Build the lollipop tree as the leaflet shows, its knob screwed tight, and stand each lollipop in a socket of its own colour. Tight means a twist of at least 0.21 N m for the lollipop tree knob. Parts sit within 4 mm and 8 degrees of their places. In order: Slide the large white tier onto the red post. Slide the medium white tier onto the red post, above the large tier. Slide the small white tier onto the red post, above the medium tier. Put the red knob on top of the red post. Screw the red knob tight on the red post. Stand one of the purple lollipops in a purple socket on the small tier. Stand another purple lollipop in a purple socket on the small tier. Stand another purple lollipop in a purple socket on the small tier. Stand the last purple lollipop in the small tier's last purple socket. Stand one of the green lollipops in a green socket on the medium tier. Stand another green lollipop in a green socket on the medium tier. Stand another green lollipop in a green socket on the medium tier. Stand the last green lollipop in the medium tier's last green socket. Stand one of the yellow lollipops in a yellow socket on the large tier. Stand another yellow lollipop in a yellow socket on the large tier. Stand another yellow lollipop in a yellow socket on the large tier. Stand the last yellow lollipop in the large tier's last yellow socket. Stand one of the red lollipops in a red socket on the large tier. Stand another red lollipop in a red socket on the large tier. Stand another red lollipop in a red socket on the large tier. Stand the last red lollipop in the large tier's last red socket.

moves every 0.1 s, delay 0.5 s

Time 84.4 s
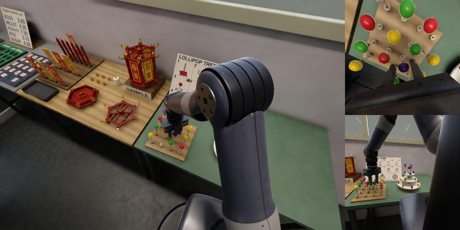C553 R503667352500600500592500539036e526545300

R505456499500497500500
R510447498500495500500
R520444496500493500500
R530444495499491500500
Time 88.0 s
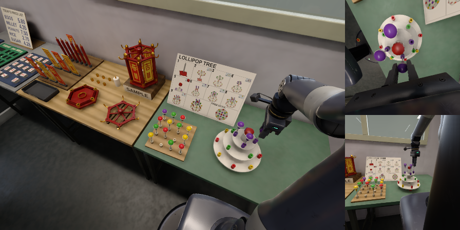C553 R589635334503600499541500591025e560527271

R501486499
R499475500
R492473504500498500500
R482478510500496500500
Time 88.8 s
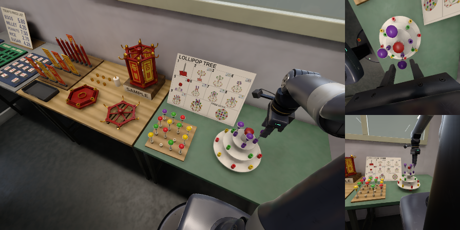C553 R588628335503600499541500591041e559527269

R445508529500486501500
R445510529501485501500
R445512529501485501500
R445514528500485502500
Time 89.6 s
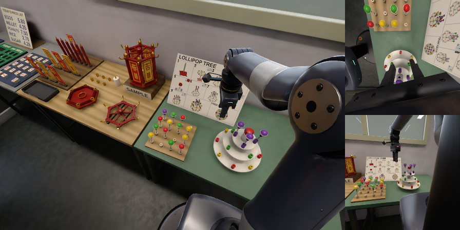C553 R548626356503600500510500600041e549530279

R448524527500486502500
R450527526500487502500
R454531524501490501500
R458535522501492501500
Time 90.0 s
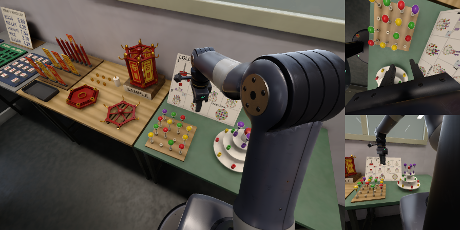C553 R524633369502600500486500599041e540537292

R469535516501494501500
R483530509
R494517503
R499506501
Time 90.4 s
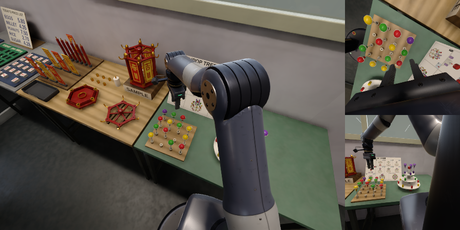C553 R501644380501600499467501594041e528549306

R501500499500500500500
R501499499
hold
R501501499
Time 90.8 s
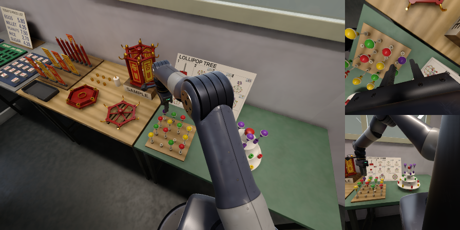C553 R490658386500600500461500592041e520563315

R501507498
R501514498
R500518498
R500517498
R500510499
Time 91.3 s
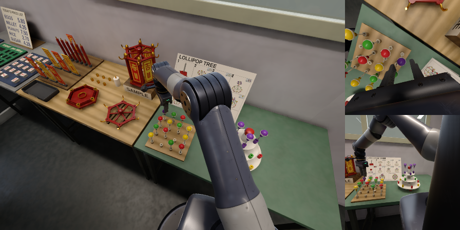C553 R490658386500600500461500592041e520564316

R501505499500500500478
R501502499
hold
hold
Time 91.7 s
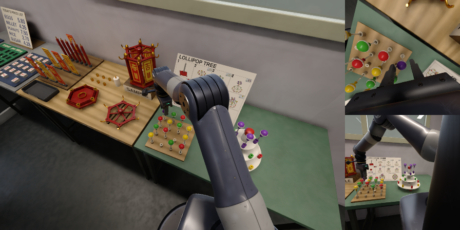C553 R490665386500600500461501592041e519566317

R500497499
R500486499
R501472499
R503459499501498500500
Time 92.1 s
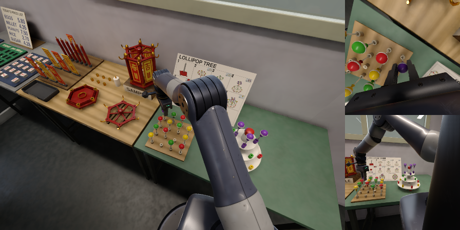C553 R490667386500600499461501592026e519568318

R506451498501496500500
R514447495500494500500
R524449492499493500500
R536457488500493500500
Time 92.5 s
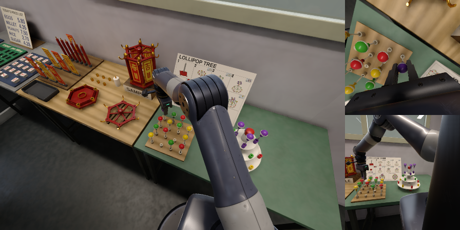C553 R490664386500600499461501592025e519567317

R545466484500492500500
R551475481500490499500
R554482479500490499500
R556488477500490499500
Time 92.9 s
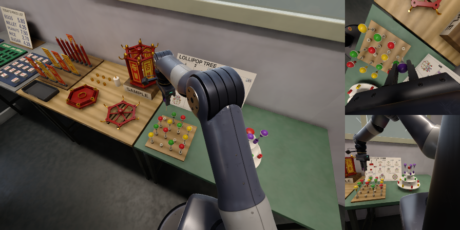C553 R494643385500600500455500589025e522557311

R557491476500489499500
R555494477500489500500
R556496476499490500500
R556498476500490499500
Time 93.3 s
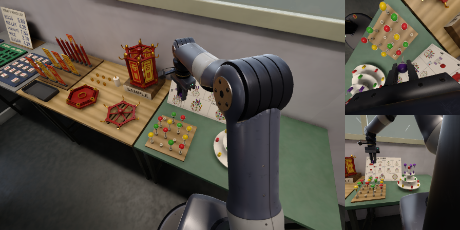C553 R514629378500600501443499582025e533544302

R556499475500491499500
R555499475500492499500
R555500475500492499500
R554501475500493500500
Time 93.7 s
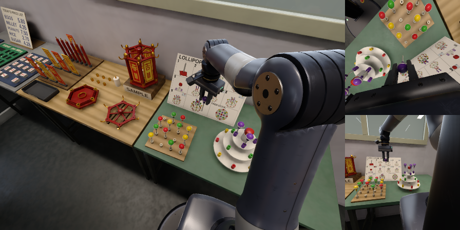C553 R538626368500600501431499572025e544535291

R551503476500495500500
R540504482500497499500
R526504488
R513503493
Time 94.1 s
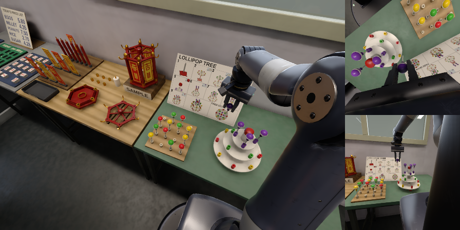C553 R562626358501600502422500562025e552531283

hold
hold
hold
R501501499
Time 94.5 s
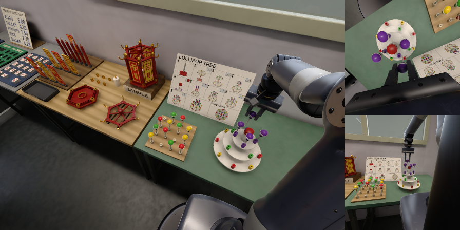C553 R582628350501600502418500557025e558529278

R501504498
R501508498
R500511499
R500512499
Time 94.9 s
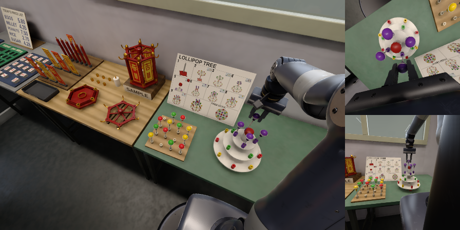C553 R584628348501600502418500557025e559529277

R500511499
R500508499
R500504499500500500516
hold
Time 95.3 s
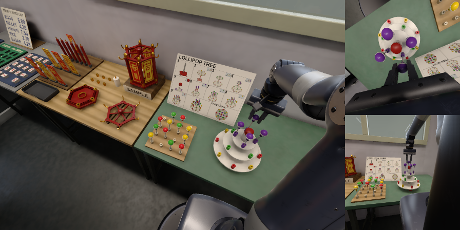C553 R584631348501600502418500557025e560530278

hold
hold
R501497500
R501486500
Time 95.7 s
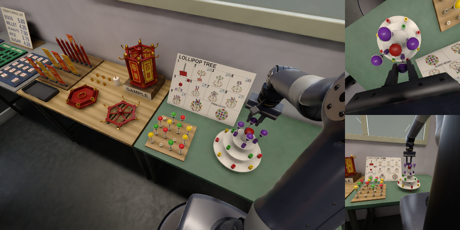C553 R584635348501600502418500557025e560531280

R500473500
R495466501500502501500
R489466503499504501500
R479477508499505501500
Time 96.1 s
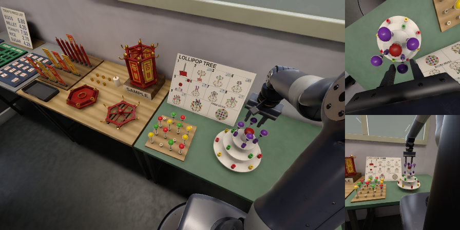C553 R584635348501600501418500557041e560531280

R467491514499506501500
R457507518498509502500
R450517521497511502500
R449523521497513503500
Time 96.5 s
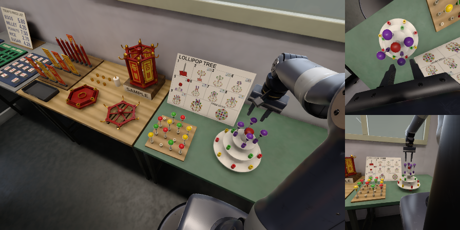C553 R582624349501600501419500558041e559529276

R448526520498514504500
R449527519498514504500
R448527519498514504500
R449527520498514504500
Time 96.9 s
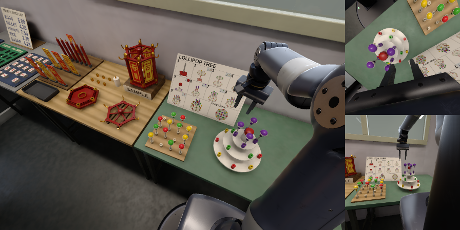C553 R567622355499600499426500567041e555529279

R448526520498514504500
R448526519499513504500
R448526519500511503500
R449526519500510503500
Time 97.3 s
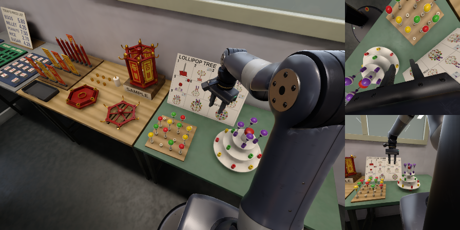C553 R544634364494600495442500581041e549535291

R452525518500508503500
R462524514500505503500
R477520508
R490512503500501501500
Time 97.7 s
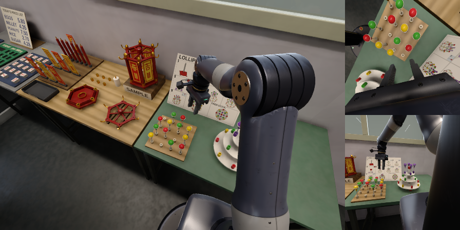C553 R521645373487599494459501591041e541544303

hold
hold
R501499499501500500500
hold
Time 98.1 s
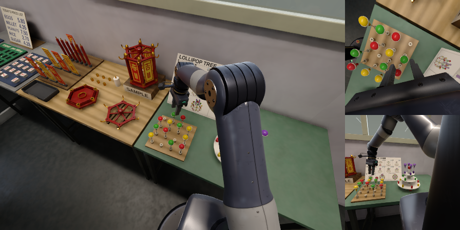C553 R502656380484598494468501595041e532555312

hold
hold
hold
R501498499
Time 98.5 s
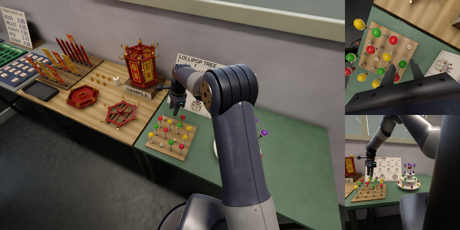C553 R501658381483598494469501595041e530557314

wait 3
R501507498
R502514499
R502517499
R501516499
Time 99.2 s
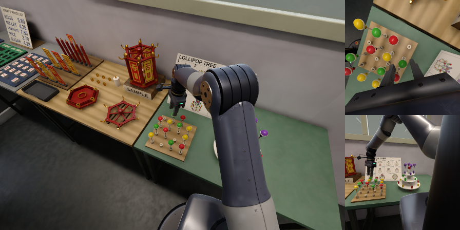C553 R501658381484598494469500595041e530557314

R500511499
R500506499500500500478
hold
hold
hold
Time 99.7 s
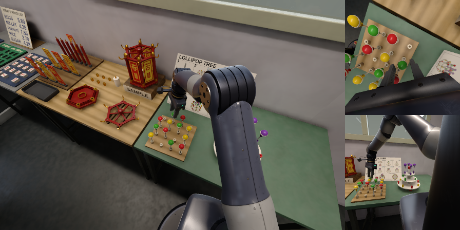C553 R501663381484598494469500595041e530559316

R501499499
hold
R501497499
R501485499
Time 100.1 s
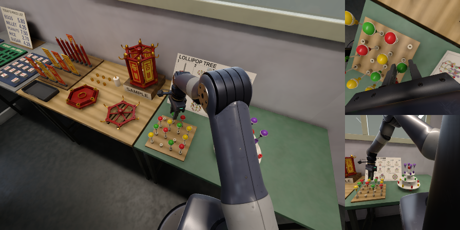C553 R501667381484598494469500595029e529561317

R502470499
R506457500
R512449501
R523446503
R534448504
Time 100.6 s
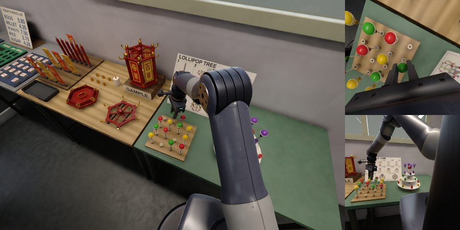C553 R501667381483598494469500595025e530561317

R543453504
R548458503500499499500
R553463501
R556468500
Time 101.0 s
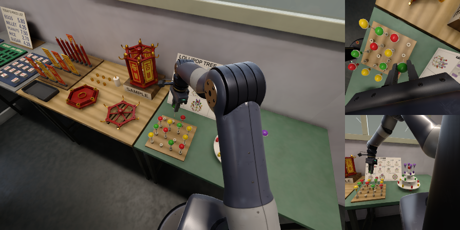C553 R504650381483598495469500595025e532553311

R558474497
R560477494500500499500
R561482490
R561487486
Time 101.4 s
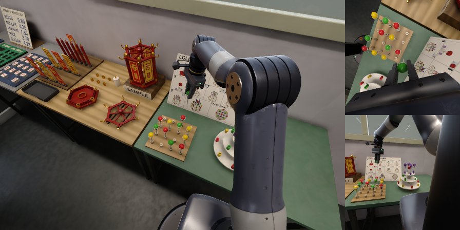C553 R521629383484599495468500595025e541547306

R561492481
R559498475500499499500
R555506469
R550512463
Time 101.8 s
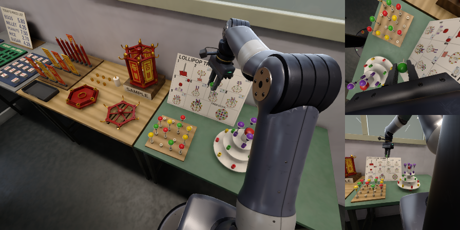C553 R546617383484599495468500595025e552543303

R541520458
R533527454
R523536454
R514541457500499499500
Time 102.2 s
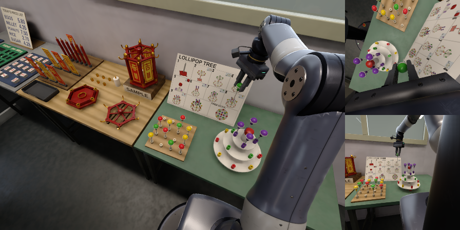C553 R572614375485599495467500594025e561541298

R506538470
R501531483
R500517493
R500505497
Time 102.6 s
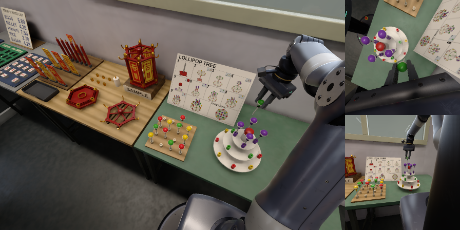C553 R591623358485599495467500594025e568536288

hold
hold
hold
hold
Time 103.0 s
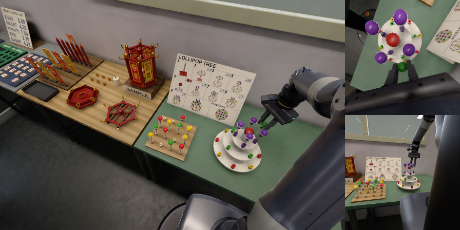C553 R595639345486599495466500594025e570535286

hold
R499500500
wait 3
R500500498
R500502497
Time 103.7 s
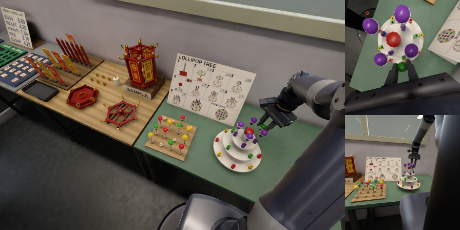C553 R595641344486599495466500594025e570535286

R501507497
R500510498
R500507499
hold
R500500499
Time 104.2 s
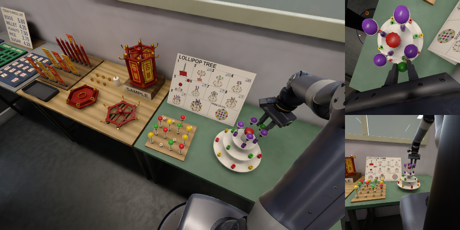C553 R594641344486599495466500594025e570535286

hold
R500500499
R500504499
R500508499
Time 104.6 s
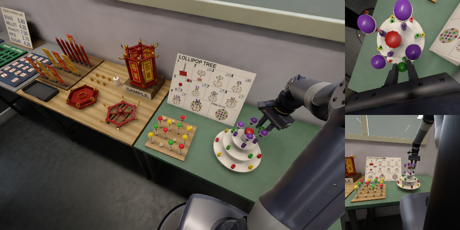C553 R595644344486599495466500594025e571536287

R500507499
R500504499500500500516
hold
hold
hold
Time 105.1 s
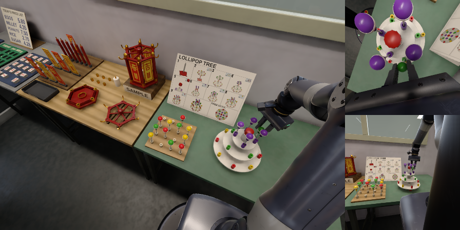C553 R595646344486599495466500594025e571536287

R500497499
R500486500
R501473500500501500500
R504461502500505500500
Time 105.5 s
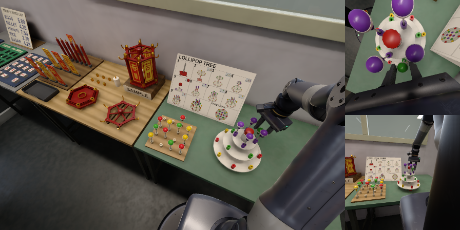C553 R595647344486599495466500594040e572537288

R508455506500509500500
R509457514500512499500
R506465519500513499500
R493477522500513500500
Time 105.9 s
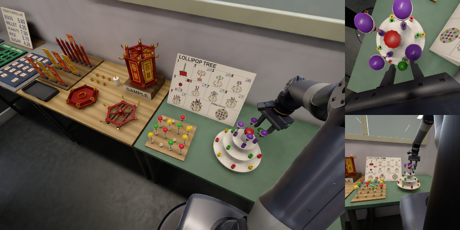C553 R595643344486599495467500594041e571536287

R478489522500513500500
R462499521500517499500
R450505518500522499500
R443509513501524499500
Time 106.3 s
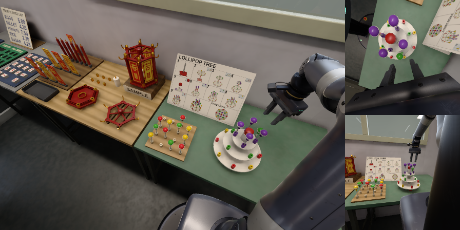C553 R598625348487599497480500598041e569533282

R442511510501526499500
R442512508500527499500
R443514506500527499500
R443515504500527499500
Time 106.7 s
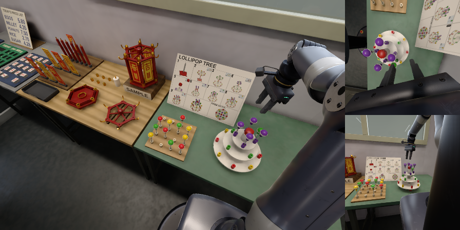C553 R586622358487599500504501600041e565534285

R443516503500526500500
R445518502500525500500
R446521501500524500500
R446524501500522500500
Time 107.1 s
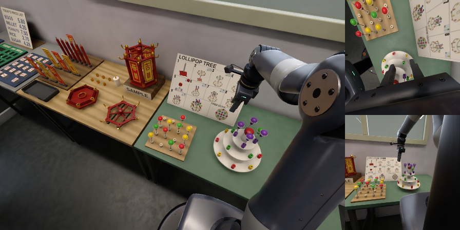C553 R561627363490599504542500591041e556532285

R448526501500520500500
R453531500499517500500
R458536499500514500500
R472534498500509501500
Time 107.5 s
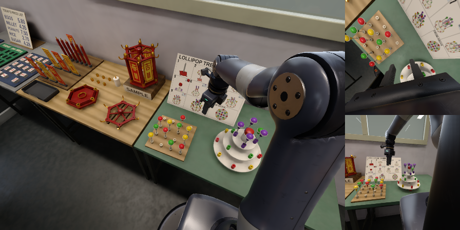C553 R536635364494600507573500568041e547533287

R486528498500504501500
R496515499
R499505499
hold
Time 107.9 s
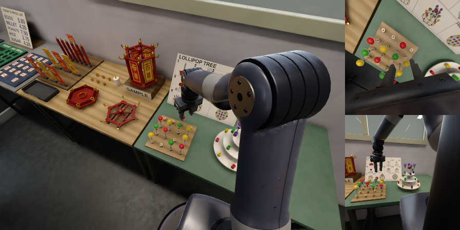C553 R514648364497600507589500545041e536538294

hold
hold
hold
R502499499
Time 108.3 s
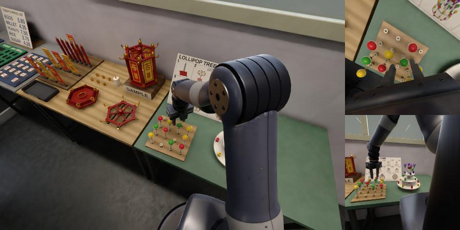C553 R508658364497600508592500539041e530543300

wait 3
R501507498
R502516497
R502519498
R501516499
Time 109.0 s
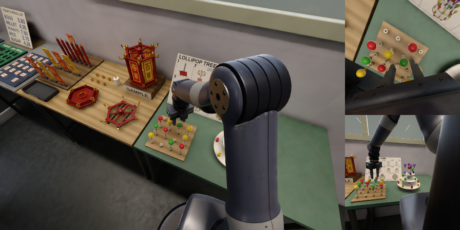C553 R508658364496600508592500540041e531543300

R501511499
R501506499500500500478
hold
hold
hold
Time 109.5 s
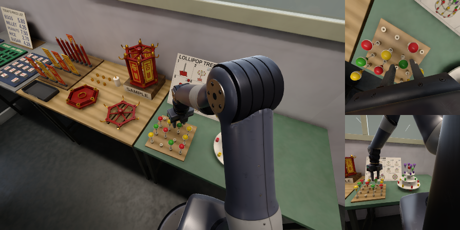C553 R508664364497600508592500540041e530545302

hold
hold
R500497499
R500486499
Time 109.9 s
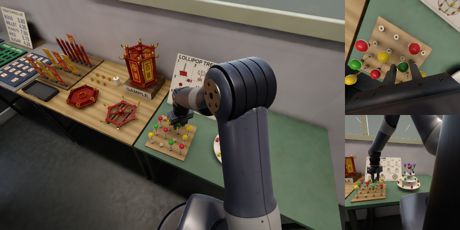C553 R509667364497600507592500540031e529547304

R501473499
R503460494
R507453488
R513452478500501500500
R519455469
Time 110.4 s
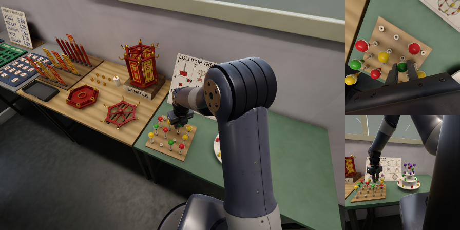C553 R509667364497600508592500539025e529547304

R525460462499501500500
R529466458
R533472457499501499500
R536476457498501499500
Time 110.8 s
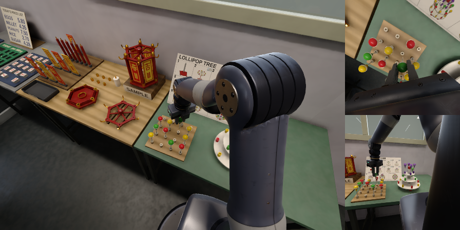C553 R510651361496600508592500540025e533539295

R540480458498501499500
R544484460
R548488462499501499500
R551491467
